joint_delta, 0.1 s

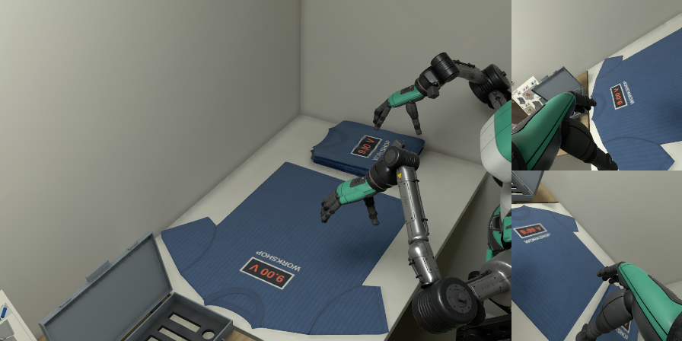R joints 136 67 -77 124 93 -98 57, 430 -210 325, 0 0 -100, 100 0 0, 96, tips 15 -12 123, 21 106 124, 4 106 125, -13 107 122, -28 104 102. L joints 115 58 -66 119 79 -98 58, 487 173 286, 0 0 -100, -100 0 0, 96, tips 15 12 123, 21 -106 124, 4 -106 125, -13 -107 122, -28 -104 102. Torso joints 155. Base. Camera 299 1359 1255, 28 -77 -57, -95 -32 -4

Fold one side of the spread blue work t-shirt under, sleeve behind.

R499492498496497500504500 L497505500498500505494500 B515533464
